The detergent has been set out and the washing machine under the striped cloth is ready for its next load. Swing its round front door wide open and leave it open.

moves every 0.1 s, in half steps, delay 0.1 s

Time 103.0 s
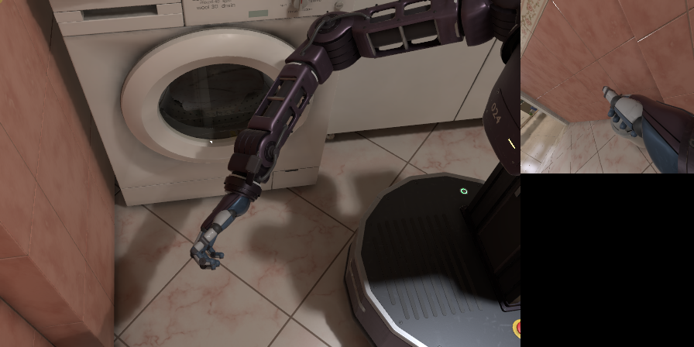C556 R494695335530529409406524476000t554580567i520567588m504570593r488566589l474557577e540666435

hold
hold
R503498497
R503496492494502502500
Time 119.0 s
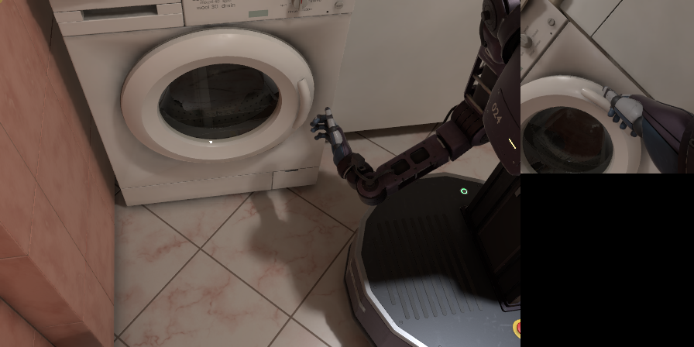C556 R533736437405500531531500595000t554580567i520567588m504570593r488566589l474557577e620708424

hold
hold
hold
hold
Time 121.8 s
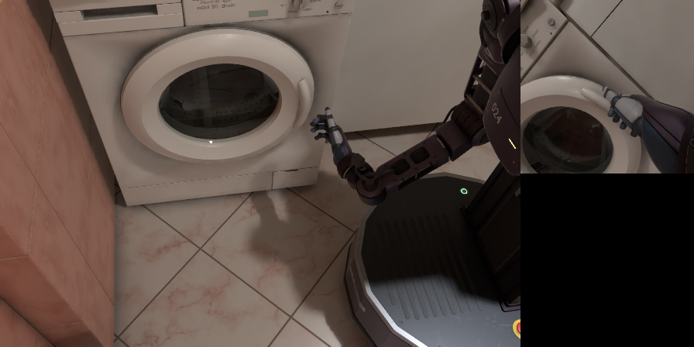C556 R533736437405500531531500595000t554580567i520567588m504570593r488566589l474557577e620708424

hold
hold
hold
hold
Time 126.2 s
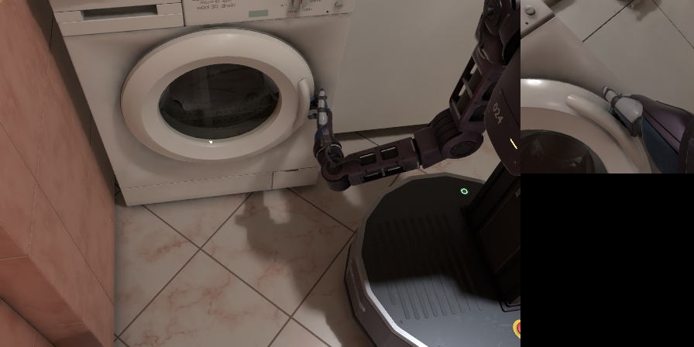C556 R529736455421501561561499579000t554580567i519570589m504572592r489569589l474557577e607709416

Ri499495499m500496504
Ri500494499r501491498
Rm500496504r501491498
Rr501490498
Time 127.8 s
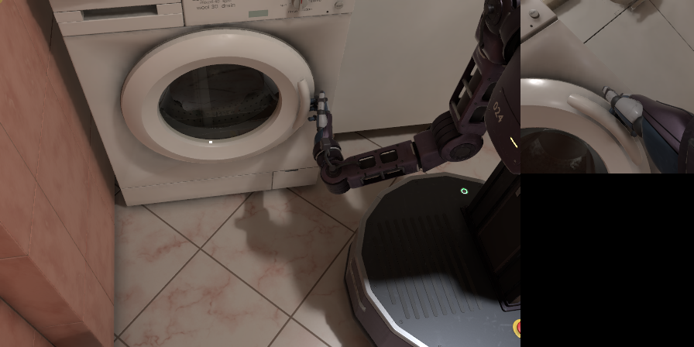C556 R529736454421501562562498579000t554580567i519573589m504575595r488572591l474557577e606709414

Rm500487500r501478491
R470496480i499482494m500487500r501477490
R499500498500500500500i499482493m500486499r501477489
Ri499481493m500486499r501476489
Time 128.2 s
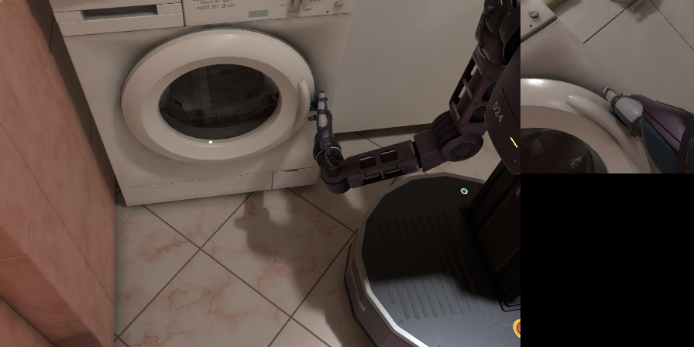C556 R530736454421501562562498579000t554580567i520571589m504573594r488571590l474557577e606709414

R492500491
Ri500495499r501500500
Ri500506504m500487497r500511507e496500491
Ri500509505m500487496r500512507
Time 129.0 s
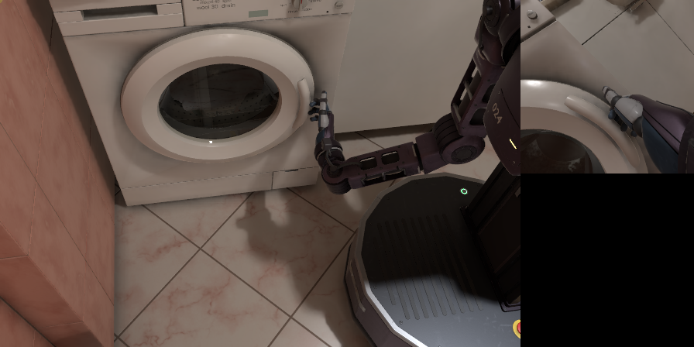C556 R531737454422501563563498578000t554580567i519562585m504572595r489562586l474557577e607709413

Ri501508503m500487494r500508504e493500509
Ri500508504r500506503
Ri500506503m500488495r500499500
Ri500500501r500496499
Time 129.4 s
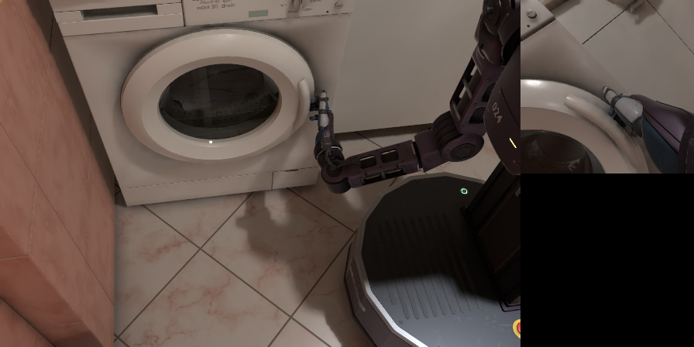C556 R530737455422501563563498578000t554580567i520571589m504571593r489570590l474557577e607709414

Ri500497499
hold
hold
Rr501497499
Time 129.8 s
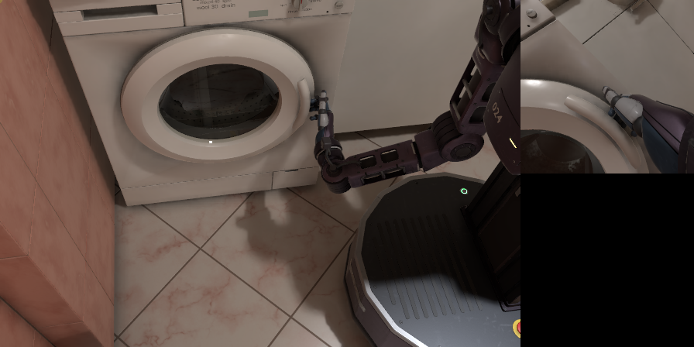C556 R530737455422501563563498578000t554580567i520569588m504571592r488568589l474557577e607709414

Ri500498500
Rm500488497r501496499
hold
Ri500498499
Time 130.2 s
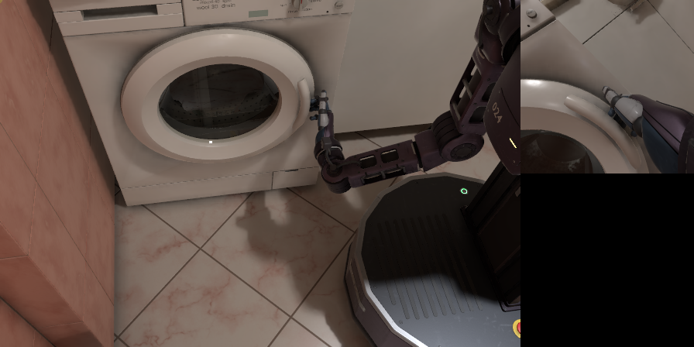C556 R530737455422501563563498578000t554580567i520568588m504570592r489567589l474557577e607709414

Rm501488498
Rr500495500
hold
Ri499498500r500495499
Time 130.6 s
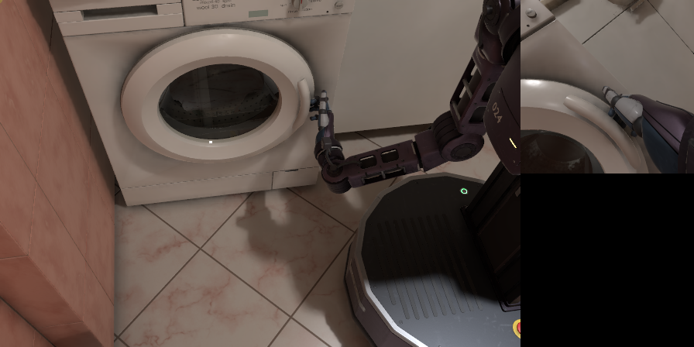C556 R530737455422501563563498578000t554580567i520568588m504570593r489567589l474557577e607709414

hold
Rm500489498
Rr500495499
hold
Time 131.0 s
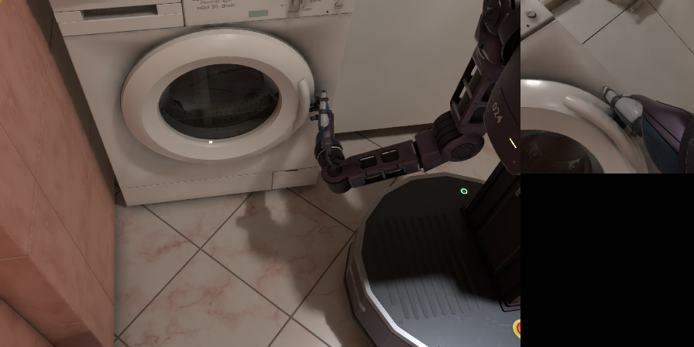C556 R531737455422501563563498578000t554580567i519567588m504570593r489567589l474557577e607709414

hold
Ri500499500m500490498
hold
Rr500494498
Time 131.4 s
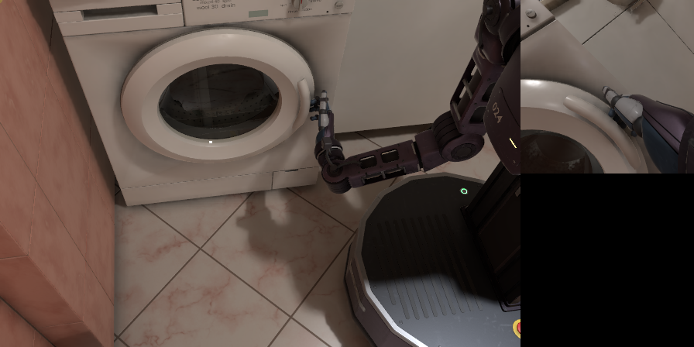C556 R531737455422501563563498578000t554580567i519567588m504570593r489567589l474557577e607709414

Ri501499500
hold
hold
Rm499491498
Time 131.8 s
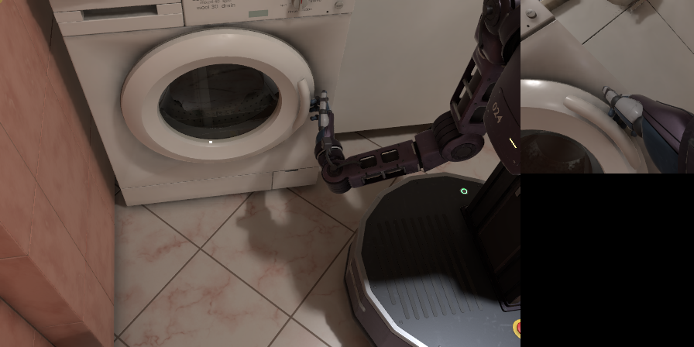C556 R531737455422501563563498578000t554580567i520567588m504570593r488566589l474557577e607709414

hold
Rr501494499
hold
hold
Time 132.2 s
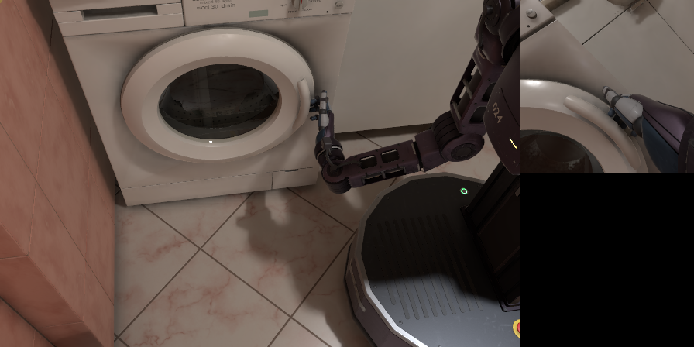C556 R531737455422501563563497578000t554580567i520567588m504570593r488566589l474557577e607709414

Ri499499500m500492498
hold
hold
hold
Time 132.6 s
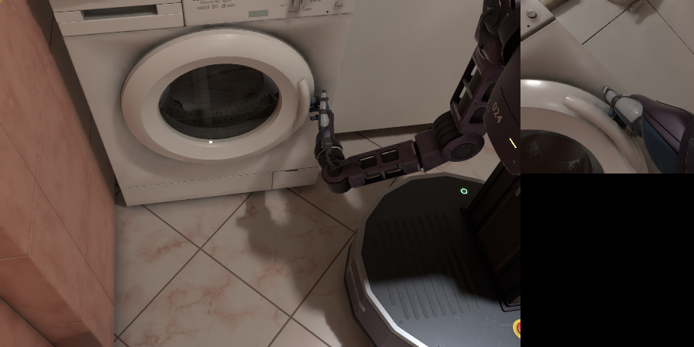C556 R531737455422501563563497578000t554580567i519567588m504570593r488566589l474557577e607709414

hold
Rr502493499
hold
Rm501493498
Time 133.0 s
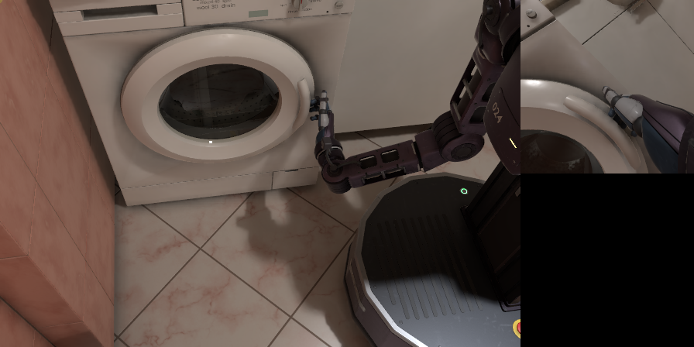C556 R531737455422501563563497578000t554580567i519567588m504570593r489566589l474557577e607709414

hold
hold
Rm500493498
Rr500493499
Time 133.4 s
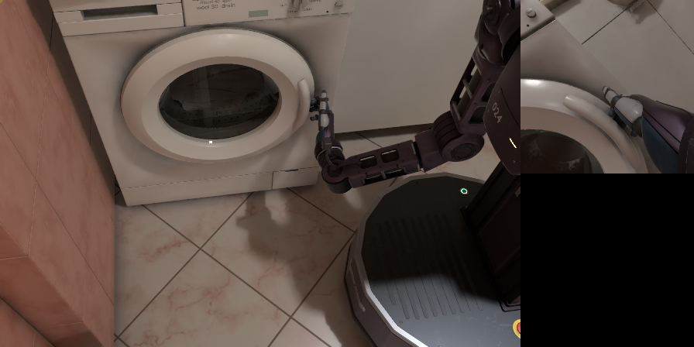C556 R531737455422501563563498578000t554580567i519568588m505570593r490566589l474557577e607709414

Ri500499500
hold
Rm500494498
Rr500492499
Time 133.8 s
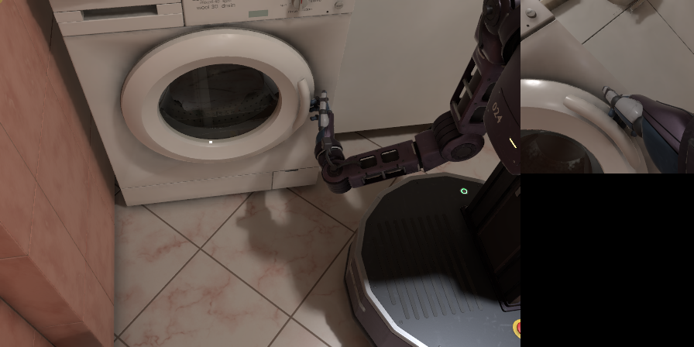C556 R531737455422501563563498578000t554580567i519568588m504570593r489566589l474557577e607709414

Ri501499500
hold
Rm500494498
hold
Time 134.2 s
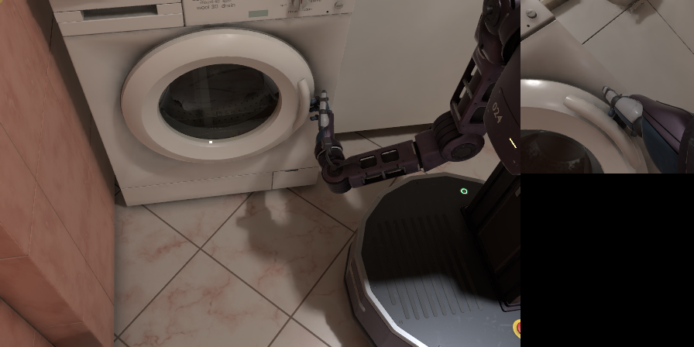C556 R531737455422501563563497578000t554580567i520568588m504570593r489567589l474557577e607709414

hold
hold
hold
Rm500495498
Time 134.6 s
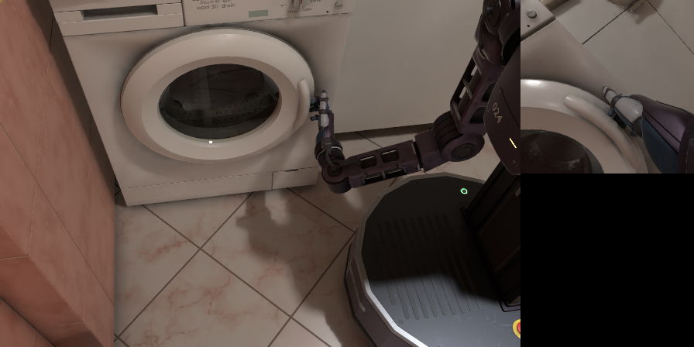C556 R531737455422501563563497578000t554580567i520568588m504570593r489567589l474557577e607709414

Rr500491498
Ri499499500
hold
hold
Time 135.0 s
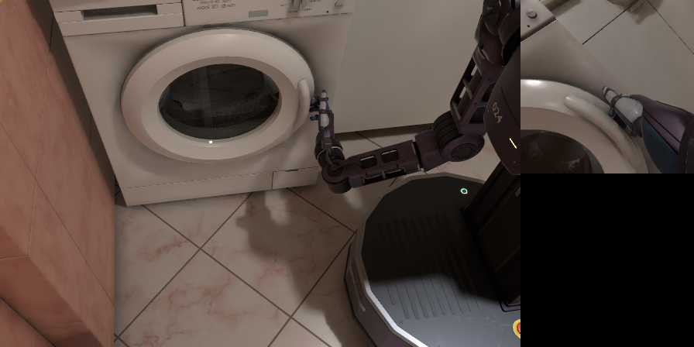C556 R531737455422501563563497578000t554580567i520568588m504570593r489567589l474557577e607709414

hold
Rm500495499r501491498
hold
hold
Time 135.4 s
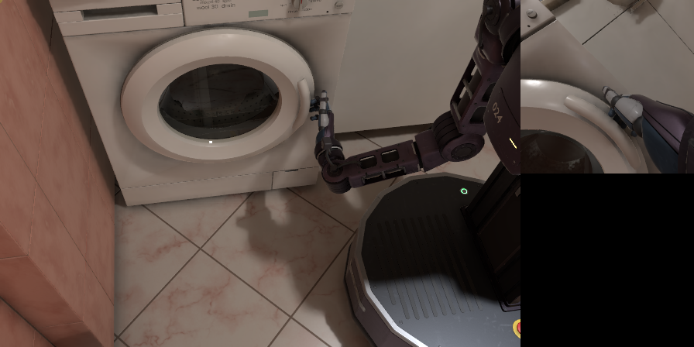C556 R531737455422501563563497578000t554580567i519568588m504570593r489566589l474557577e607709414

hold
Rm500496499
Rr501490498
hold
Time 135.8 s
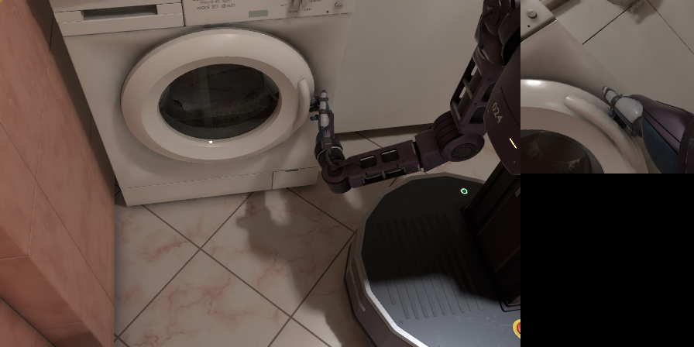C556 R531737455422501563563497578000t554580567i519568588m504570593r489567589l474557577e607709414

hold
Ri500499500
hold
Rm501496499
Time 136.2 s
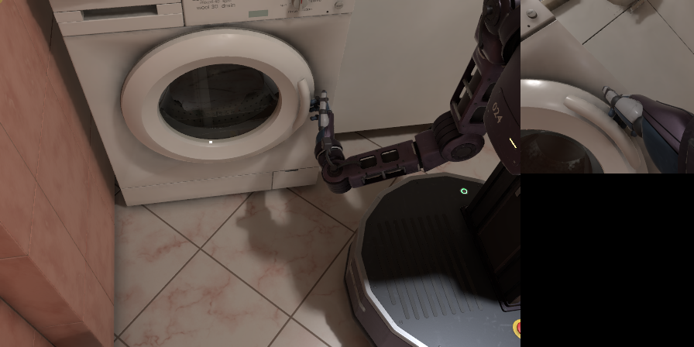C556 R531737455422501563563497578000t554580567i519568588m504570593r489567589l474557577e607709414

hold
Ri501498500
hold
hold
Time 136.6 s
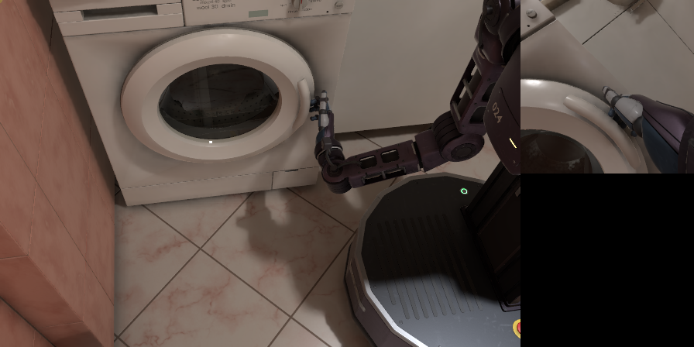C556 R531737455422501563563497578000t554580567i520568588m505570593r489566589l474557577e607709414

Rm500497499
Rr500489498
Ri499499500m499497500
hold
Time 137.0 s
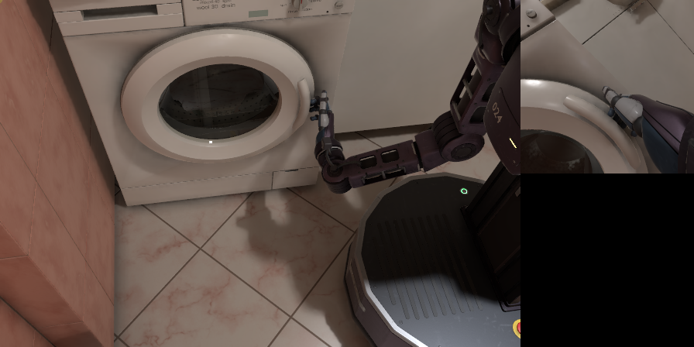C556 R531737455422501563563497578000t554580567i520568588m505570593r489566589l474557577e607709414

hold
hold
hold
Ri500498500r501489497
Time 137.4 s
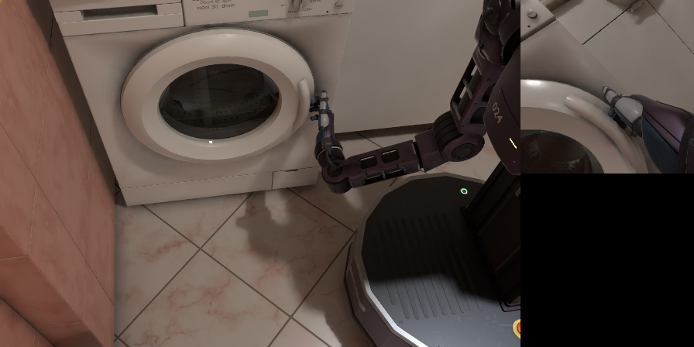C556 R531737455422501563563497578000t554580567i519568588m504570593r488567589l474557577e607709414

hold
hold
hold
hold
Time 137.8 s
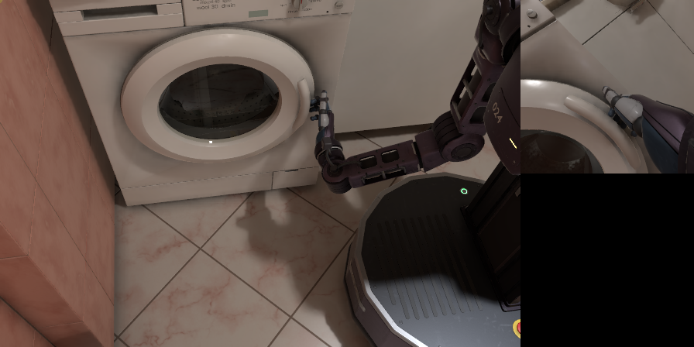C556 R531737455422501563563497578000t554580567i519568588m504570593r489566589l474557577e607709414

Rm500498499r501488497
hold
hold
Rm501498499
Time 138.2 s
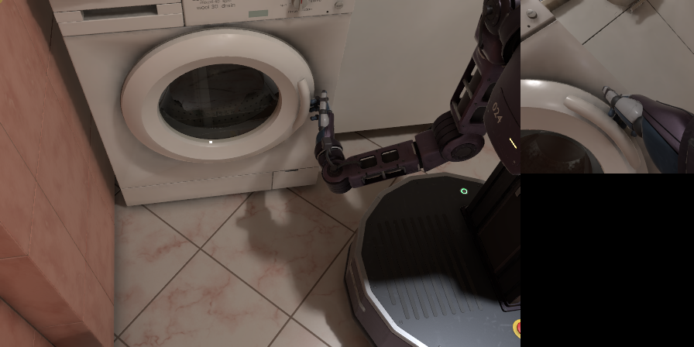C556 R531737455422501563563497578000t554580567i519567588m504570593r489566589l474557577e607709414

hold
Rr502488497
Rm500498500
hold
